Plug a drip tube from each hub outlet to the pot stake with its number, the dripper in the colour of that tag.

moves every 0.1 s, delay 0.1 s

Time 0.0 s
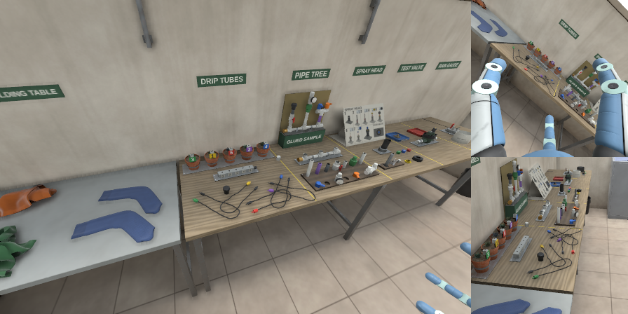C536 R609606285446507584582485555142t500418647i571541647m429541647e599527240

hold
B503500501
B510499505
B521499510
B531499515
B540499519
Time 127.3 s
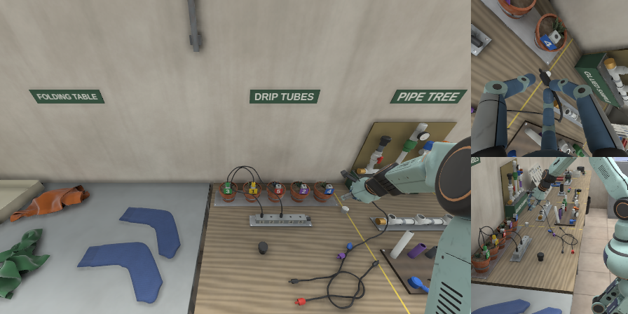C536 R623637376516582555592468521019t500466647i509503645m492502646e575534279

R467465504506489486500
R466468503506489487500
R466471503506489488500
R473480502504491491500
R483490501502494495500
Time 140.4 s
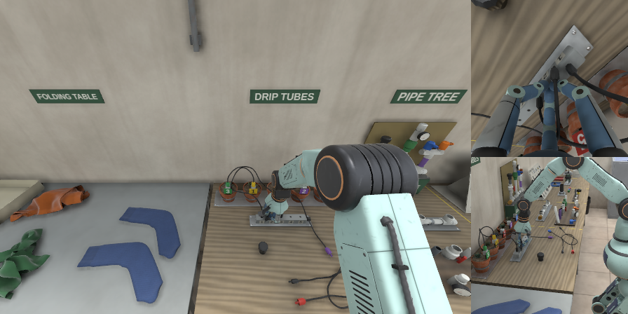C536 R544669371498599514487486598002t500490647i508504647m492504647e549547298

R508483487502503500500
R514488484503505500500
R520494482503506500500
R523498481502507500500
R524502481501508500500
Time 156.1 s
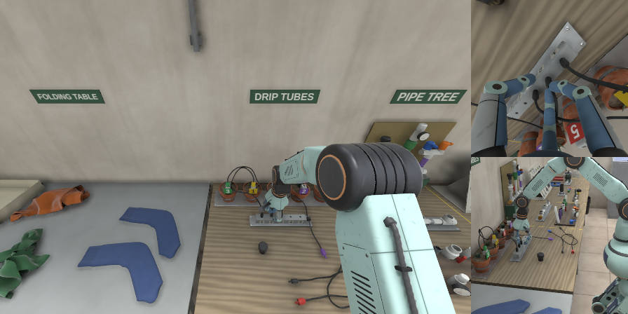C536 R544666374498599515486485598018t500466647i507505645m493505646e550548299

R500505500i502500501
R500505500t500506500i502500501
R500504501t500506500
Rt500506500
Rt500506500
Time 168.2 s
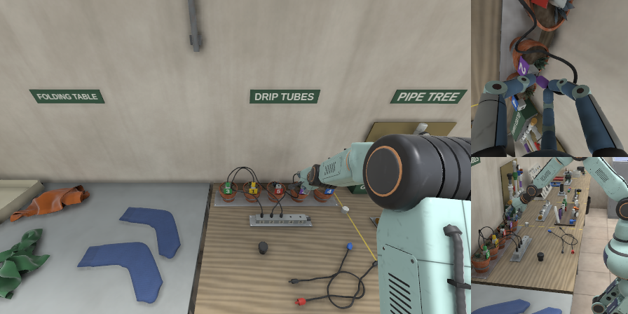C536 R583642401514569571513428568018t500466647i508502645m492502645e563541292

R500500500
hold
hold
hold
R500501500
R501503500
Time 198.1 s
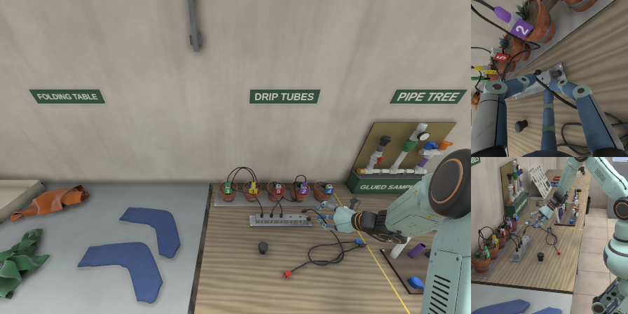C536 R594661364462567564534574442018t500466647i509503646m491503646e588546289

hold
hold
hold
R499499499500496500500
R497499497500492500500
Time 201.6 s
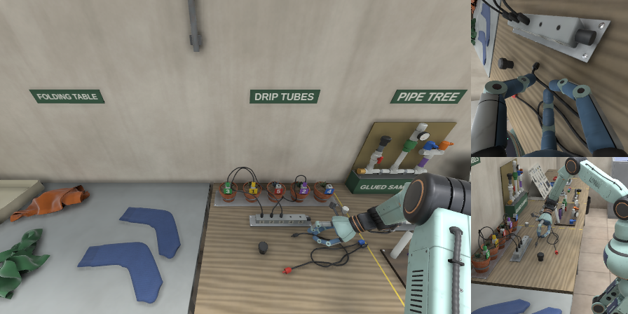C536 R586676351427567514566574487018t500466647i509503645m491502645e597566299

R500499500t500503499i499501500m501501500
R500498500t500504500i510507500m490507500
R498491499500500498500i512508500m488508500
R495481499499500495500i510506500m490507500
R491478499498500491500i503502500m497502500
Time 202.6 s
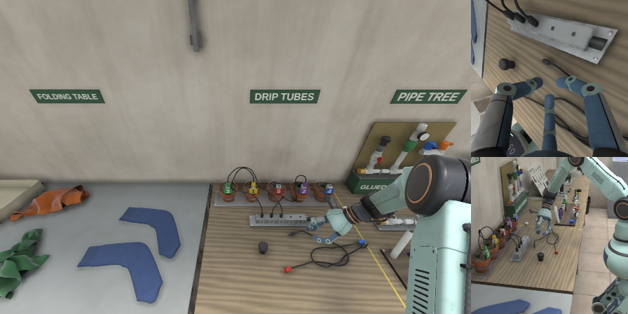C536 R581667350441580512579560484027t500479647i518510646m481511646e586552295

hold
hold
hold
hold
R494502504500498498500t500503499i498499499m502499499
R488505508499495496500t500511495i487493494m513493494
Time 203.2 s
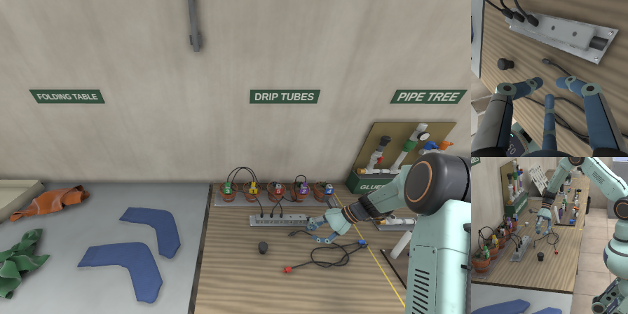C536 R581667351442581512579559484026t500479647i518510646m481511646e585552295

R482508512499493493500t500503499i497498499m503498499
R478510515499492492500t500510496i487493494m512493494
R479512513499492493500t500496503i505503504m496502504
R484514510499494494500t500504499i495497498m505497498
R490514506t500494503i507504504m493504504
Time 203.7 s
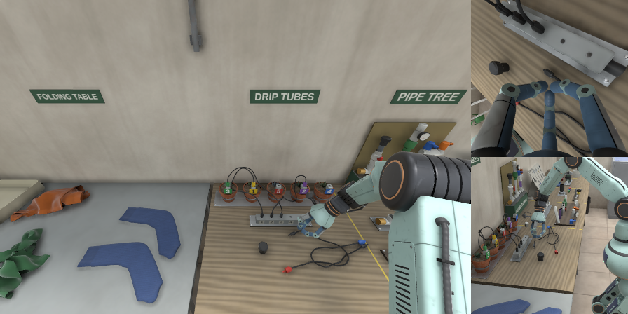C536 R571673357452587503587549494009t500486645i510506644m489506644e577555301

R495514502500499499500
R499511500
R500507500
hold
R500501500
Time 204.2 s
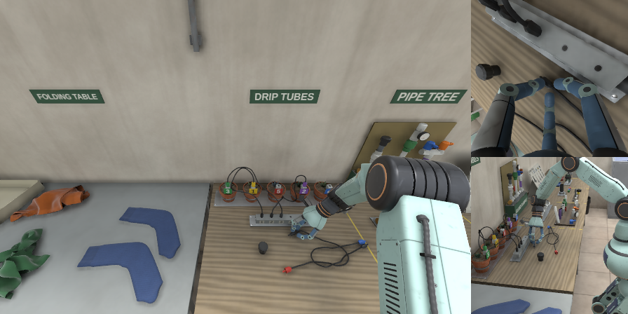C536 R569678358453588501588547496019t500482647i515509646m484509646e577558303

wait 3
R500501500
hold
R500501501
hold
hold
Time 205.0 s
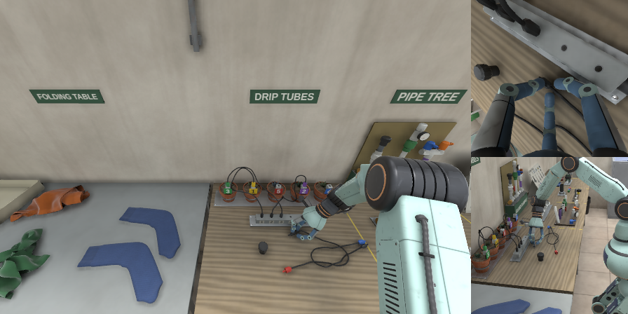C536 R569679358453588502588547496020t500482647i515509646m484509646e577559303

hold
Rt500486500i490494497m510494498
hold
Rt500487500i490494497m510494497
Ri493496498m508496497
hold
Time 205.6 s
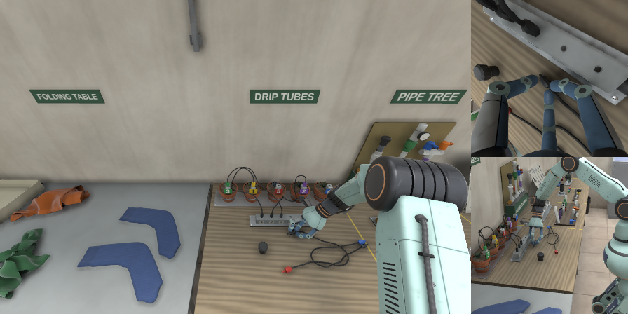C536 R569679358453588502588547496018t500469647i509504645m490504646e577559303

hold
hold
hold
hold
R502490499
R504480499501499499500
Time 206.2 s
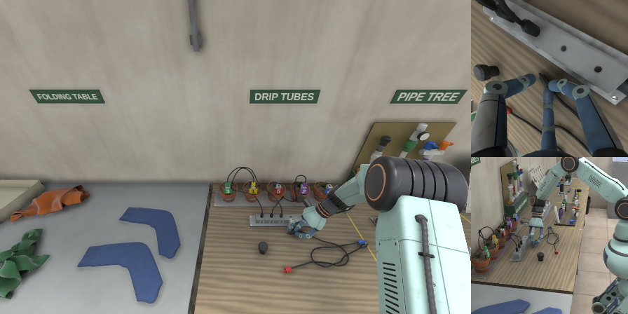C536 R569678358453588502588547496019t500466647i508502645m490503646e577557303

R504482499504495495500
R502490499507491491500
R500494500508489489500
R500494499508489489500
R500493499508489489500
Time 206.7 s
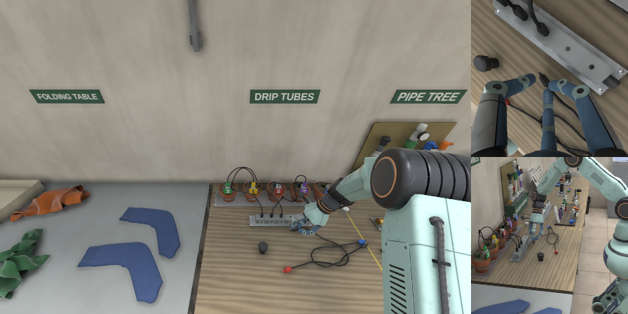C536 R571671358465594506593534512019t500466647i508502645m491503646e572549297

R501493500509488489500
R501494500508488489500
R501494499508488490500
R500494500508488490500
R501494500508487490500
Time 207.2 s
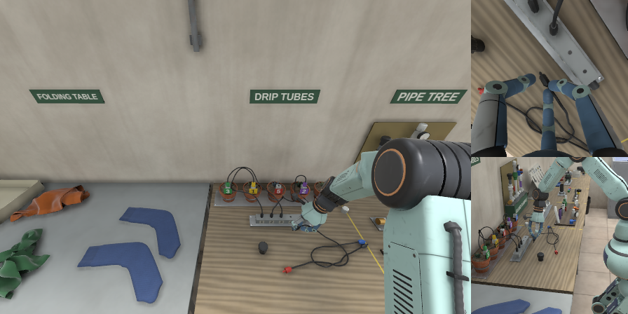C536 R572668358482597515592512537018t500466647i508502645m491503646e567542292

R501494500508487489500
R501494501508488489500
R501495502507488490500
R501495502507488490500
R502495502507487490500
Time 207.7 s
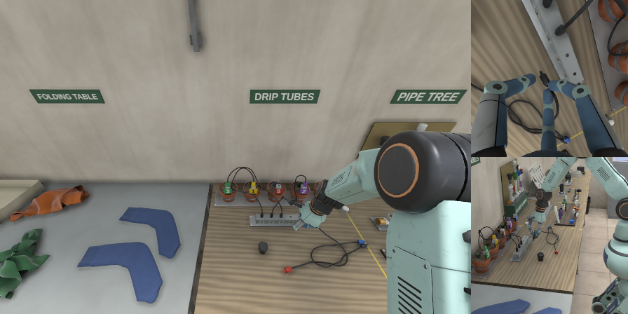C536 R573665359495597525582490556018t500466647i508502645m491503646e564538288

R502495503508487490500
R502496503508487490500
R502497504507487490500
R503498505507487490500
R502499505507487490500
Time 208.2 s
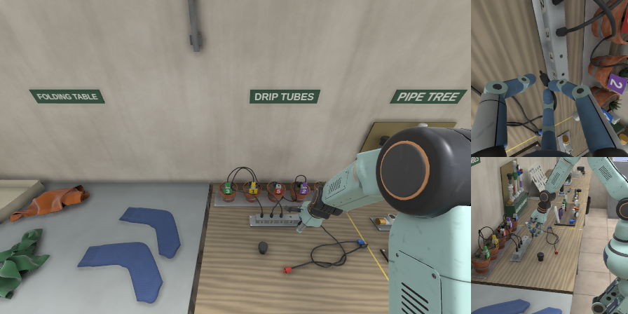C536 R574663361506591540560465572018t500466647i508502645m491503646e561535285

R502499505507487491500
R503500505507487490500
R503500506507487490500
R503500506507487490500
R502500506507488490500
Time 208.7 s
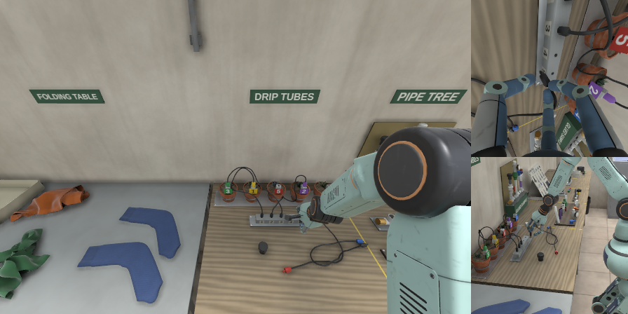C536 R576662364511584554533446577018t500466647i508502645m491503646e561536286

R502501506507488490500
R502501507505491493500
R503500508503496497500
R503499506502499499500
R501500503
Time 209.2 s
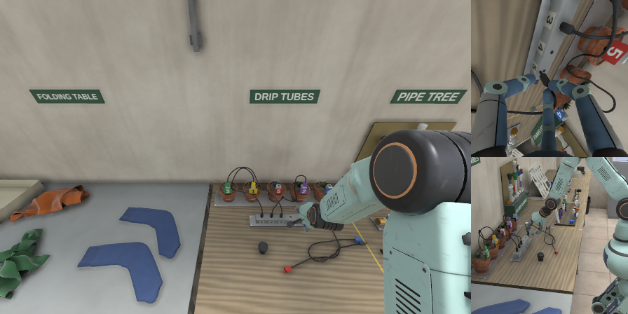C536 R577662368512577563514436576018t500466647i508502645m491503646e562537288

hold
hold
hold
hold
hold
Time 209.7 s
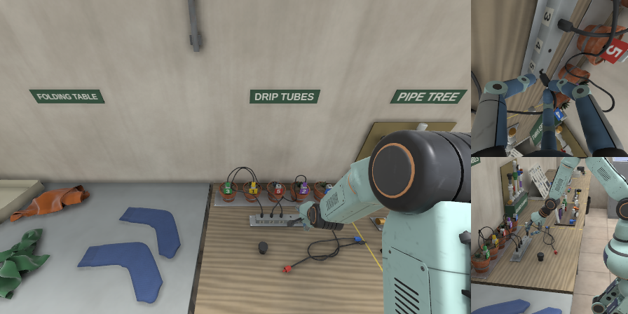C536 R577662369512577563514436575018t500466647i508502645m491503646e562538288

hold
R502503506
R504505511
R503506509
R502504505
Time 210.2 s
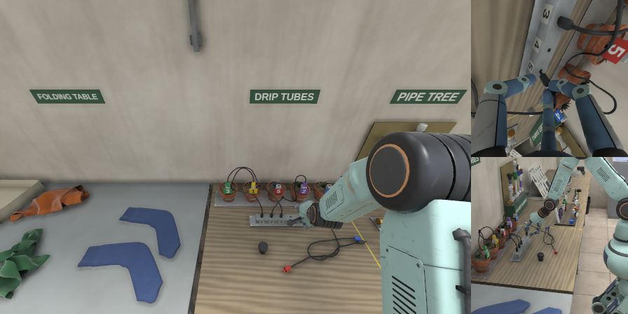C536 R578664372512577563514436575018t500466647i508502645m491503646e562540291

R502504502
R502503501
R500503501
R499502500
R498503500
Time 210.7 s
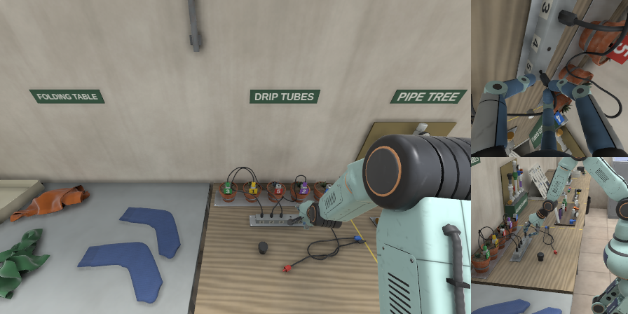C536 R579666373512576563514436575018t500466647i508502645m491503646e563541292

R497503501
R497503501
R497503500
R498503500
hold
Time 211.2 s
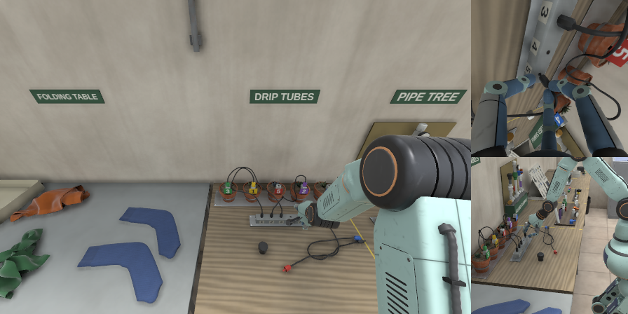C536 R578666373512576564514435575018t500466647i508503645m491503646e562542293

hold
hold
R500503501491500502500
R500503502483500503500
R501502502481501503500i493498497
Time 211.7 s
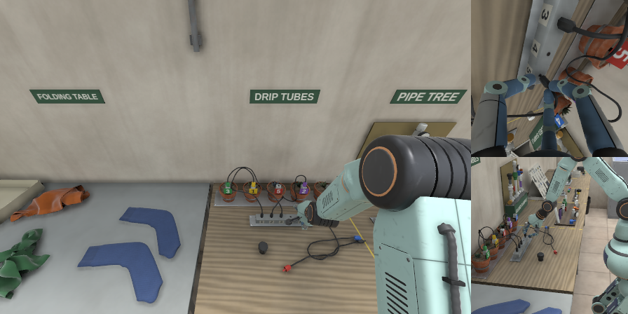C536 R577666373510581557515442580018t500466647i508503645m491504646e562541293

R500502502480501504500i492497496
R500502502480502504500i487495493
R500502502480504504500i483493489
R501503502481506504500i480492486
R500504501483507504500i479492485
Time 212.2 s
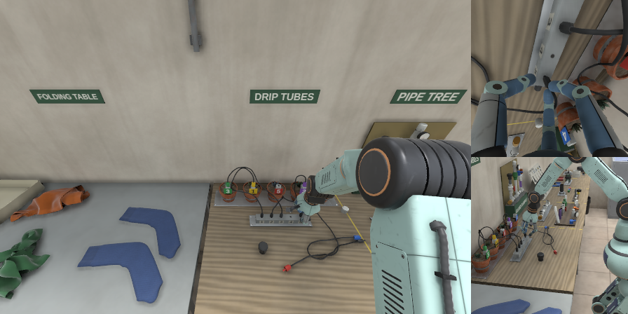C536 R577666374506595529521470593018t500466647i506503645m491503645e563544295

R500505500489505502500i478493484
R500506499i478494484m509499498
Ri477495484m515499496
R501505499i477496484m514499496
Ri476497484m520499493
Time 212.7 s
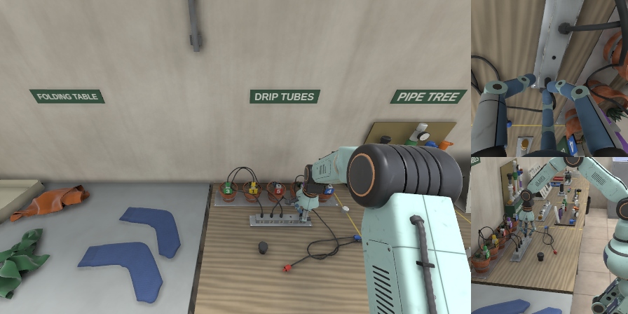C536 R577666374504599514528486595017t500466647i505501644m490502645e563549299

Ri475498484m522501492
Rt500506500i500503501m500504501
Ri502503502m499503501
R500504499t500506500
R500504500t500506500
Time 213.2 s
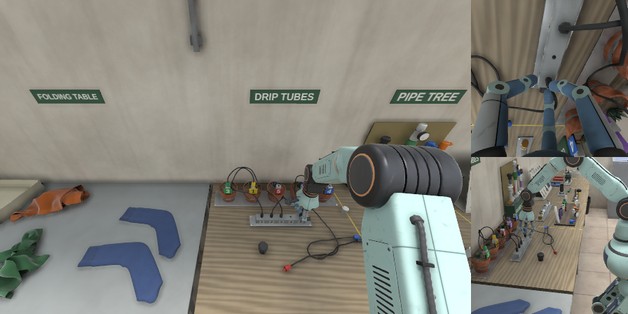C536 R577666374504599514528486595016t500471647i507504646m490505646e563549299

Rt500506500
R501503500t500506500
R501502501t500506500
Rt500506500
Rt500506500
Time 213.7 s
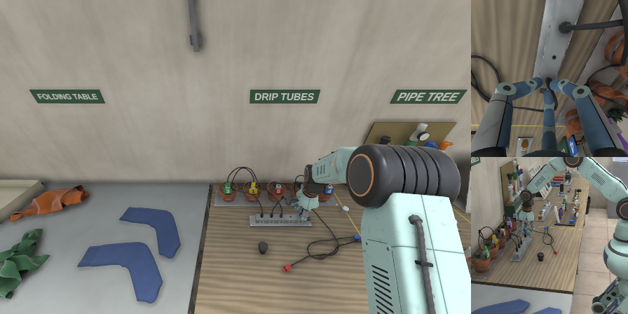C536 R577667374504599513528486595011t500480647i509504647m489505647e563549300

Rt500506500
Rt500506500
Rt500506500
Rt500506500
Rt500506500
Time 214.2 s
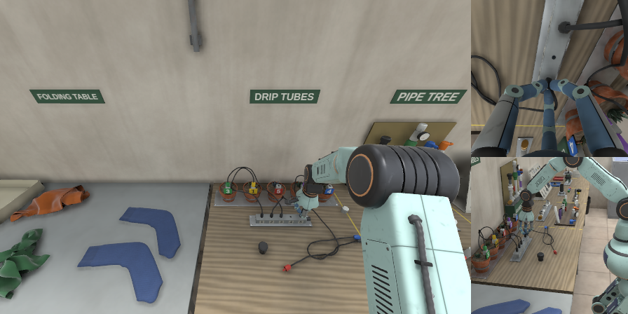C536 R577667374504599513528486595006t500489647i509504647m489505647e563549300

Rt500506500
Rt500504498i494497498m505498498
Rt500507496i490495495m509495496
R501503502i490494495m510495496
R500504502
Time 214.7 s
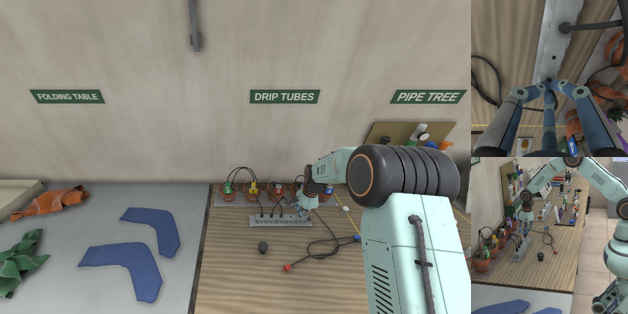C536 R577667374504599513528486595001t500494647i508504647m490505647e563550300

R499506501
R498507500
R499508497
R500509496
R501510496
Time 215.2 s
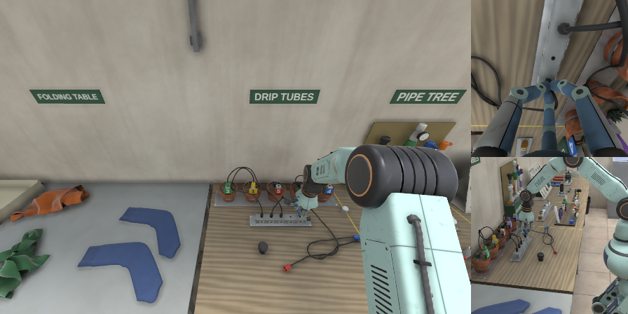C536 R577667374505599514528486595001t500494647i508504647m490505647e563550300

R503511497499501501500
R503511499
R502512501
R501513501
R500513501
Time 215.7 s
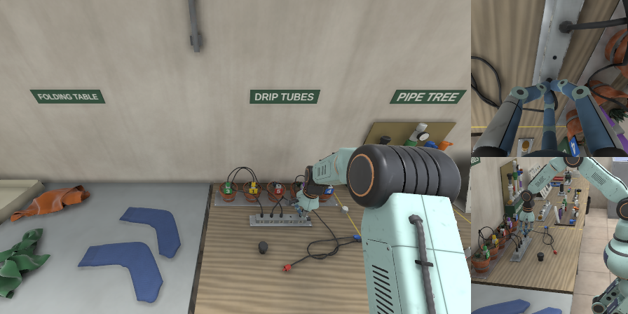C536 R578668374504599514528485595001t500494646i508504647m490505647e564550301

R499514500
R499514499
hold
hold
R500510497
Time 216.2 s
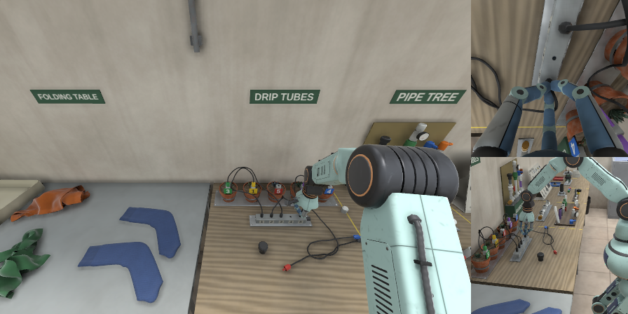C536 R577668374504599514528485595001t500495646i508505647m490505646e563550301

R500508496
hold
R501510498
R501511499
R501512500
